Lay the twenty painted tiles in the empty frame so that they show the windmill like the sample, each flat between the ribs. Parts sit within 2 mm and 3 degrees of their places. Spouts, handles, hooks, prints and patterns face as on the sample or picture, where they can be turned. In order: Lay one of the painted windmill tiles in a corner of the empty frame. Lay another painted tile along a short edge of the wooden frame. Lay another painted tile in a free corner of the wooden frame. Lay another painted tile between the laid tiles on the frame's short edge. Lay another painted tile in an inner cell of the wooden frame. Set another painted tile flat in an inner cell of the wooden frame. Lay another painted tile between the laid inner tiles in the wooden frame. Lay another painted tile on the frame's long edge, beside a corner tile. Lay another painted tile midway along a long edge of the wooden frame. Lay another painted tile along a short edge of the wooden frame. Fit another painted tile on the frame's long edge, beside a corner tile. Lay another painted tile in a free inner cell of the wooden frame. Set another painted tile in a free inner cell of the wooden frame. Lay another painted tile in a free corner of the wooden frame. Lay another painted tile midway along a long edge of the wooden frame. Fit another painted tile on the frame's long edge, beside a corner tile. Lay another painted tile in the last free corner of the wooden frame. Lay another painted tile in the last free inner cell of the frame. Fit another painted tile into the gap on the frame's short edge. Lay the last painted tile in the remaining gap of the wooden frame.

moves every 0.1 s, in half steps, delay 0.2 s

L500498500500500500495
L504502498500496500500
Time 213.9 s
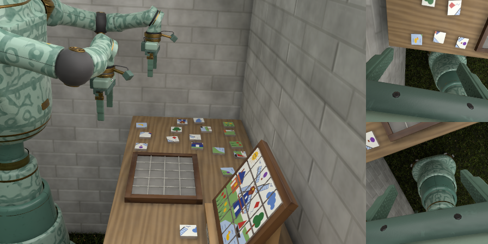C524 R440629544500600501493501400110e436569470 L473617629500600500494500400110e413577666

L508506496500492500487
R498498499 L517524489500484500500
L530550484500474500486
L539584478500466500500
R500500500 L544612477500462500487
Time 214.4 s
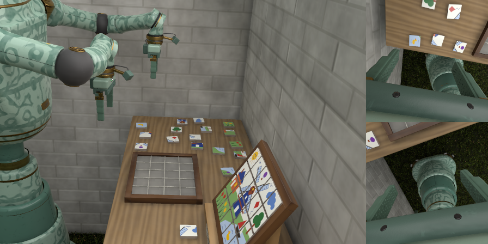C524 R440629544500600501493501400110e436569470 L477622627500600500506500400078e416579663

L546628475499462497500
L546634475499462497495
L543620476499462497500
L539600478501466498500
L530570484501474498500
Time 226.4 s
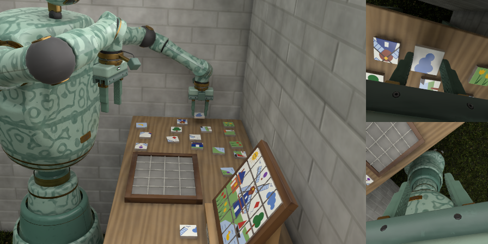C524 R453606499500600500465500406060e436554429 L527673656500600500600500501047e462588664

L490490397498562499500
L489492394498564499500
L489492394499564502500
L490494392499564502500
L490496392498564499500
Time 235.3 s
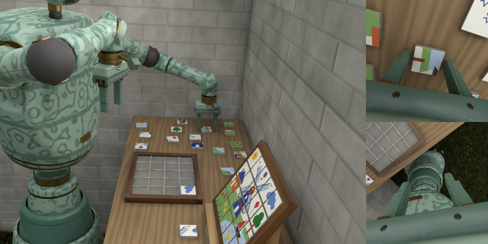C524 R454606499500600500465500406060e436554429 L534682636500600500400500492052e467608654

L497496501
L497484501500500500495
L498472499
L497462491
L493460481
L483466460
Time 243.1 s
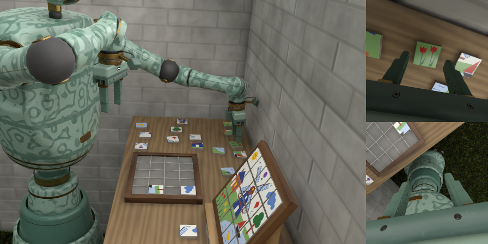C524 R454606499500600500465500406060e436554429 L564675602511599501511500401060e489614623

L500508500
L500518500
L500524500
L500524500
L498520499
L498516499
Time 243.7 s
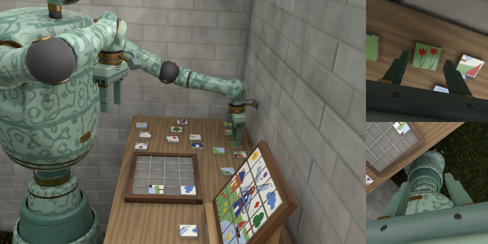C524 R454606499500600500465500406060e436554429 L564679602511599501511500401060e489615621

L500512500
hold
hold
L500498500500500500484
hold
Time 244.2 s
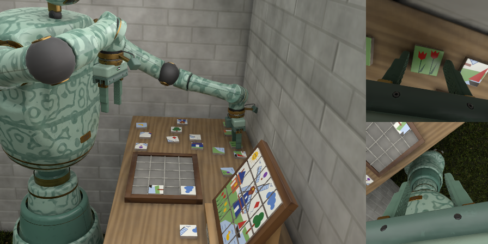C524 R454606499500600500465500406060e436554429 L564682602511599501511500401060e489616620

L498500499
hold
L499498502500500500495
L499486502
L497472501
L491462496
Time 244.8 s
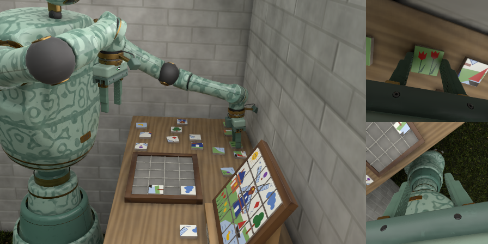C524 R454606499500600500465500406060e436554429 L564682602510599501511500401047e489615620

L479458491
L457464481
L436472469500502500500
L410480459
L391486451499504502500
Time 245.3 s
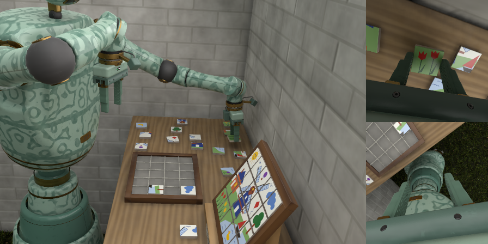C524 R454606499500600500465500406060e436554429 L558673599511599502511500401047e485615629

L382492446
L381494444
L381496444499504504500
L380498446
L380500446499504502500
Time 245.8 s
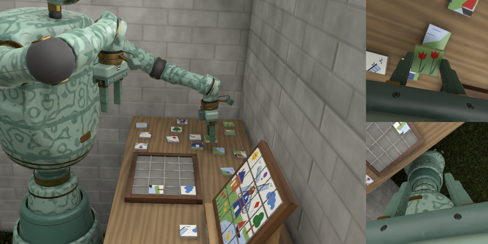C524 R454606499500600500465500406060e436554429 L533670587512599501509500400047e477616640

L381502444
L382502446499502502500
L382504446501504503500
L382508446
L387510446499504502500
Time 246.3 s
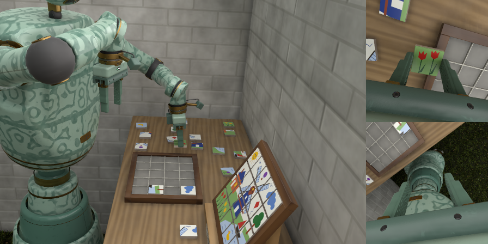C524 R453606499500600500465500406060e436554429 L503670573512599501506500400047e474618641

L401510453
L419512463
L447510474
L471506486500502500500
L489502495
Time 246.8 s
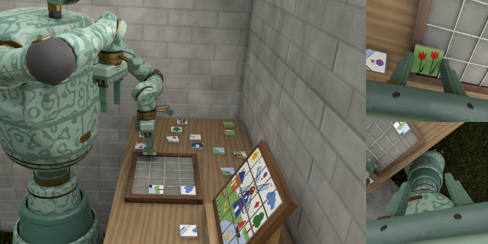C524 R453606499500600500465500406060e436554429 L474673560511599500503500400047e472629631

hold
hold
L501504498
L502510497503500499500
L502514497
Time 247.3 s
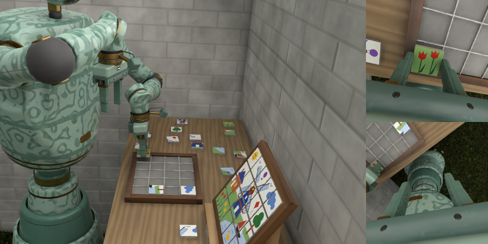C524 R453606499500600500465500406060e436554429 L472674559511599500502500400047e472630630

L501514498
L497512501e486512503
L499510502
L499508502
L500506500
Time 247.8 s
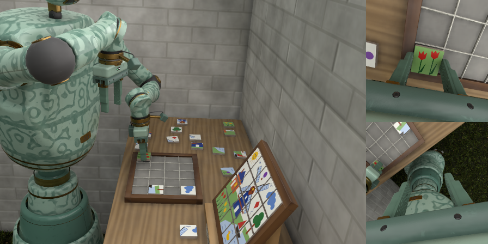C524 R453606499500600500465500406060e436554429 L473678558511599501502501400047e470632629

hold
L498500499498500499513
hold
L499500502500500500500
hold
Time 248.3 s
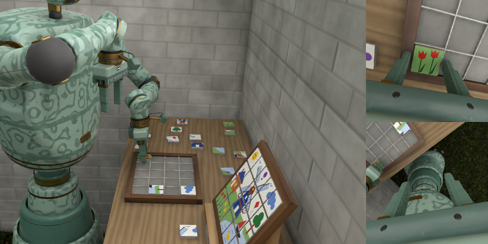C524 R453606499500600500465500406060e436554429 L472679558512599501502501400060e469632629

L500498500
L500494500
L500488500
L504484505500496500500
L511480512500490500500
L525480527500480500500
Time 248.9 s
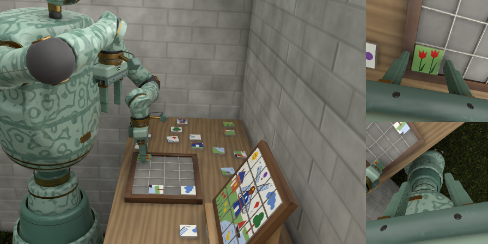C524 R453606499500600500465500406060e436554429 L473677558512599501503501400060e470631630

L542482542501470503500
L555484558499458504500
L560486572498450503500
L559490580498444503500
L556494585498442503500
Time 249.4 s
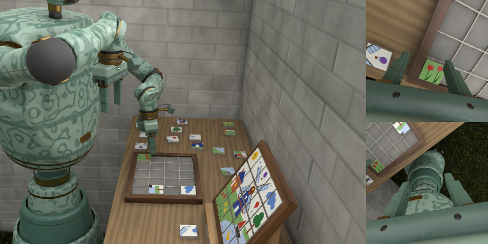C524 R453606499500600500465500406060e436554429 L481673567510599503524501403060e472624637

L550496587498442503500
L545496590498442503500
L538498595498442503500
L531500598498442503500
L524502598496444502500
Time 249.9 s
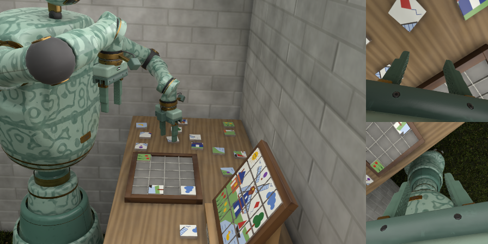C524 R454606499500600500465500406060e436554429 L495671589505600504569500428060e467608654

L518504599496444502500
L511506599496444502500
L505510597497446501500
L500512587497454501500
L497512573497462501500
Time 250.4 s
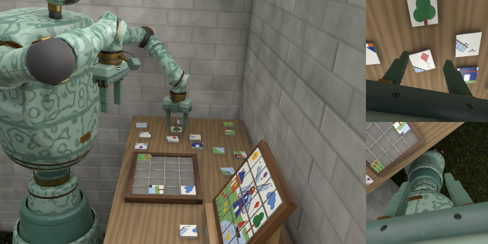C524 R453606499500600500465500406060e436554429 L501672615500600502596500472060e460587665

L497508548499474502500
L497504527500486500500
L498502511
hold
L500500500500500500500
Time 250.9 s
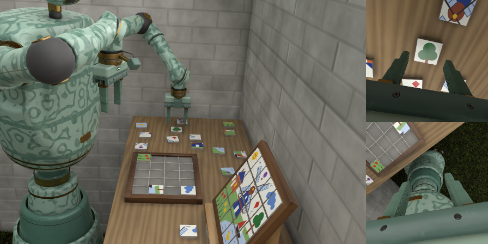C524 R454606499500600500465500406060e436554429 L501674631500600500600500502060e457574667

hold
L498500499
L498508499
L500518500
L500524500
L500524500
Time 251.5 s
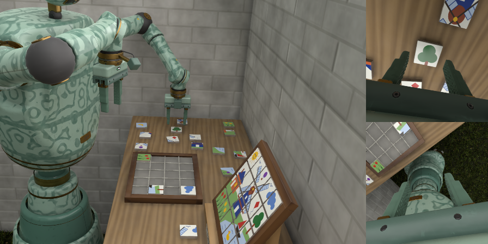C524 R453606499500600500465500406060e436554429 L501676632500600500600500502060e458576667

L500520500
L500516500
L499512497
L500506500
hold
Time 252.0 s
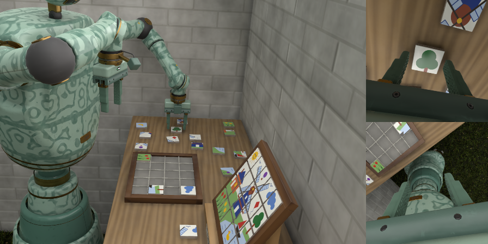C524 R453606499500600500465500406060e436554429 L501681632500600500600500502060e458580667

L500500500500500500484
hold
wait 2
L500496500500500500495
L498486499
L498472499
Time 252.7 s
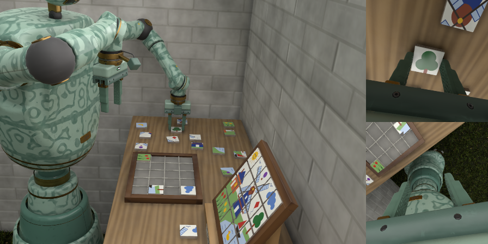C524 R453606499500600500465500406060e436554429 L501682632500600500600500502047e458581667

L500462493500504500500
L499460480500508500500
L498466456500516500500
L498474431500524500500
L498482405500534500500
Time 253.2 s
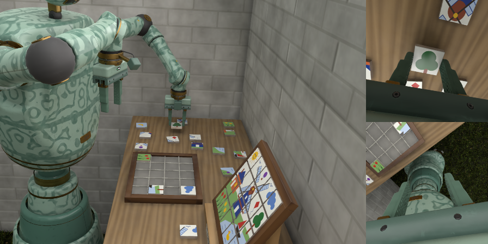C524 R453606499500600500465500406060e436554429 L501674629500600500600500498047e458576667

L501486387500540500500
L499490379500544500500
L498492376498546499500
L498494376498546499500
L498496376500544500500
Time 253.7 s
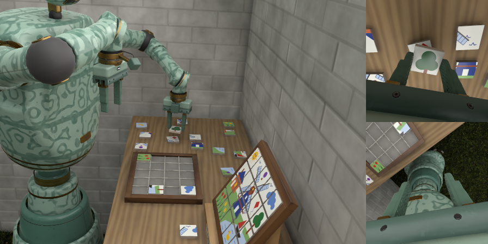C524 R453606499500600500465500406060e436554429 L501671605500600500595500469047e462596662

L498498376500544500500
L498498376498544499500
L498498376498546499500
L496500377498546499500e542544386
L496502377500544500500e534538384
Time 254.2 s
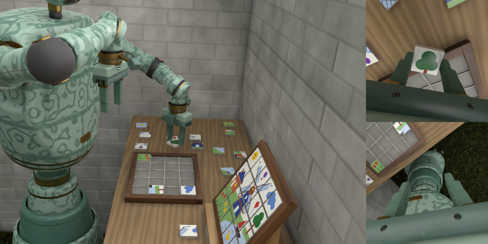C524 R454606499500600500465500406060e436554429 L501670572500600500575500434047e475618640

L497502375498544499500e528530382
L498502376499544497500e521522379
L497506378498544499500
L497508378498544499500
L497510382498542499500
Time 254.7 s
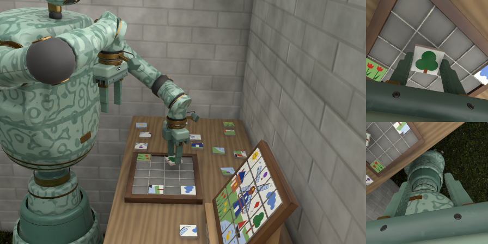C524 R454606499500600500465500406060e436554429 L500671539500600501542501409047e485627609

L497510397498538499500
L498510417498530499500
L499508444498520499500
L500506471498512499500e488504471
L499504490
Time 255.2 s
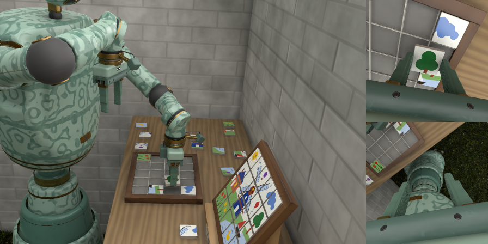C524 R454606499500600500465500406060e436554429 L500673509500600501506501400047e483626578

hold
L500500500
hold
hold
R499500497500494500500 L501504503
R501500491500486500500 L502510504
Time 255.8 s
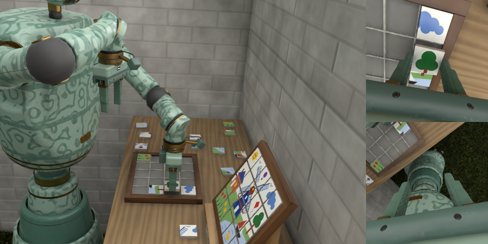C524 R454606499500600500465500406060e436554429 L500674507500600500502500400047e482627576

R504504479500472500500 L502514504
R507508468500456500500 L502514501
R509516458500438500500 L500512500
R512524450500428500500e479566467 L498508499501500498500
R512534446500422500500e475580466 L498508499
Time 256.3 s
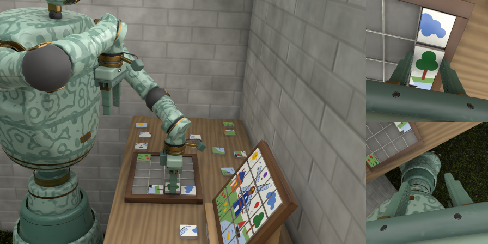C524 R455607495500600500484500401060e434558425 L500677507500600500503500400047e482628577

R512542446499420502500e472582469 L498508499
R512548446499420502500 L500504500
R512554446500420500500 L500502500500500500513
R512558446498420499500 L500500500
R512562446498420499500
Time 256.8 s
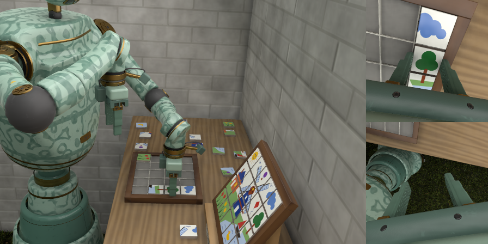C524 R458618480500600500557501418060e425582416 L500679507501600501503501400047e481629576

R514564447500422500500 L500494500
R514564447500422500500 L501488503
R515566445498420499500 L506480506
R514566447499420497500 L513476509500502500500
R514566447500420500500e456562509 L533474522500504500500
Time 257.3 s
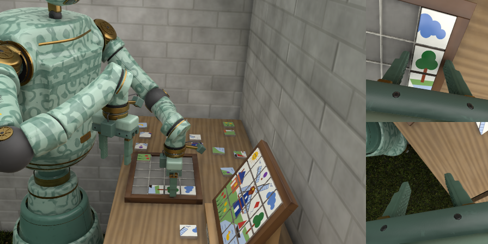C524 R462633467499600500595501468060e415599414 L500678507501600501503501400060e481628576

R514564447500422500500e459556514 L550474536500508500500
R517562446499422497500 L569474548500510500500
R516562448499420497500e467554521 L583476556500512500500
R516560448498420499500 L591482561500514500500
R517554446498420499500 L593488562500514500500
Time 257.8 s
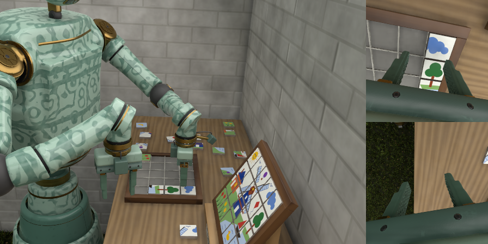C524 R465650452499600501592500538060e404616418 L511671514501600500498501400060e486624581

R517550446499422497500 L593494562500514500500
R516548448499424497500 L590500560500514500500
R516540455498432499500 L577508554500512500500
R513530466498444499500e503528528 L564512545500508500500
R510518478499462497500e503520521 L542512528499506497500
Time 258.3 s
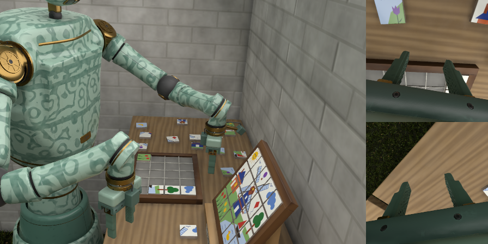C524 R468667436499600500539500592060e399629426 L537669532499600500484500401060e492618588

R506510487501480498500e501512513 L522508514499504497500
R502502494500492500500 L508502506
hold
hold
hold
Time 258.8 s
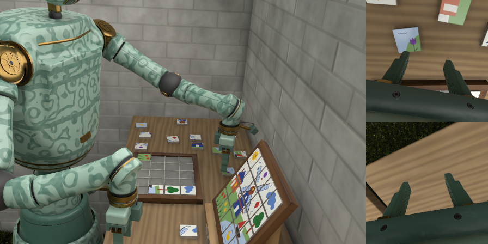C524 R470671431499600500516500599060e400632429 L545671537500600500480500402060e493616588

hold
hold
hold
R499498502
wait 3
B503503504
B507508512
B513514520
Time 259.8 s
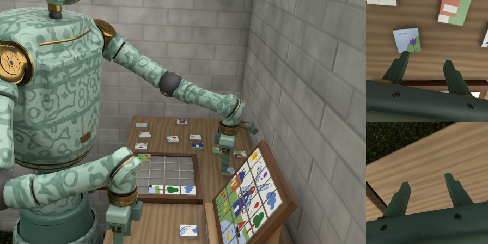C524 R470670432500600500516500599060e401632429 L545671537500600500480500402060e493616588

B517519527
B520522532
B521524534
B521524534
B520522532
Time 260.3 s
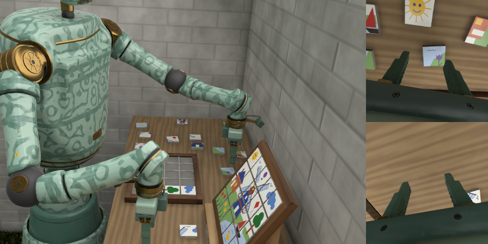C524 R490670445500600500507500600060e423632437 L555671557500600500489500401060e500616605

B517519528
B513515521
B508509513
hold
L497498498
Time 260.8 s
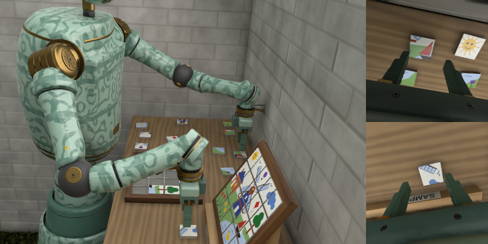C524 R511670462499600500497500600060e443632447 L565671580500600500499500400060e505616620

hold
hold
hold
hold
hold
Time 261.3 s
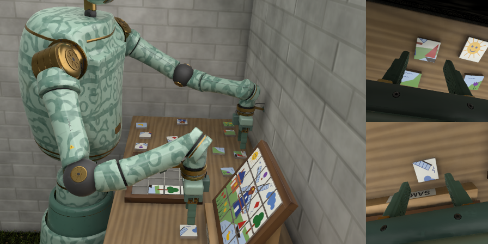C524 R512670463500600500497500600060e443632447 L565671580500600500499500400060e504616620

L498510499
L500520500
L500528500
L500528500500498500500
L498528499
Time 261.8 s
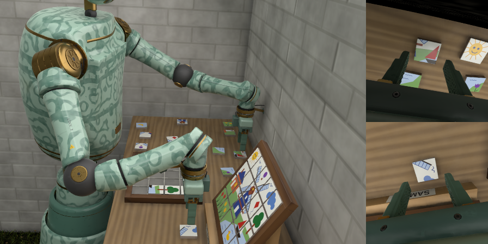C524 R512670463500600500497500600060e443632447 L565674580500600500499500400060e504617619

L498526499
L498522499
L500516500
L500510500
L500506500
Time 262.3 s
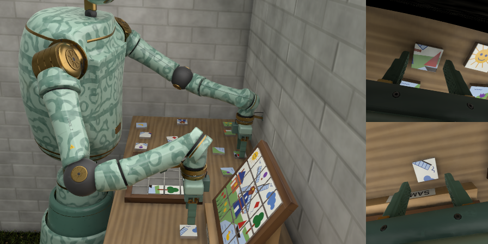C524 R512670463500600500497500600060e443632447 L565681580500600500500500400060e503618617

hold
L499498502500500500484
hold
hold
hold
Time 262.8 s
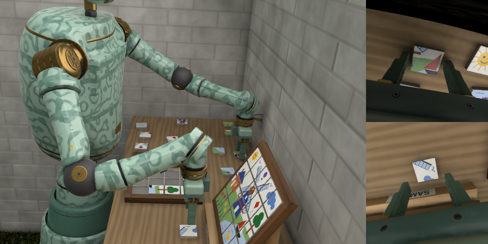C524 R512670463500600500497500600060e443632447 L565682580500600500500500400052e503619617

L500496500
L500486500500500500495
L498472499
L492462494
L483458489
L463464473
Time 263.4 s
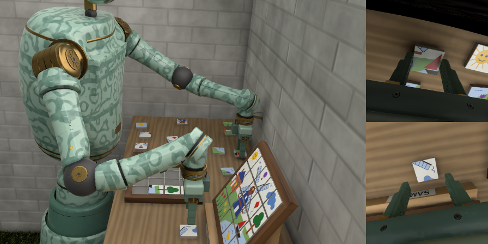C524 R512670463500600500497500600060e443632447 L565680580500600500500500400047e503618618

L441472458
L422480443
L409486432
L401492424
L398494422499498502500
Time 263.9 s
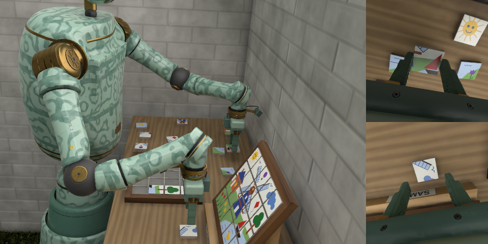C524 R512670463499600500497500600060e443632447 L554671572501600500500500400047e501621621

L396496421
L398498422
L398500422
L398502422501498503500
L398502422
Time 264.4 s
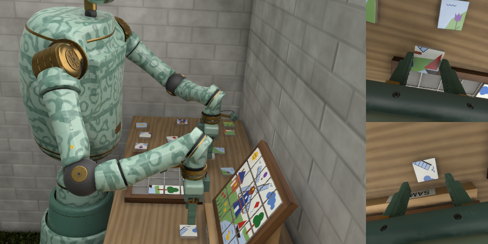C524 R512670463499600500497500600060e443632447 L528670552501600500501500400047e498626617

L400504423e481514439
L400506426e475516437
L404508428e471514435
L417510437
L433512448500498500500
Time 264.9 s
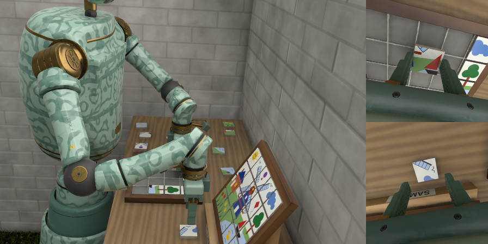C524 R512670463499600500497500600060e443632447 L500672530500600500502500400047e492630598

L456510466
L474504481
L488502492
hold
hold
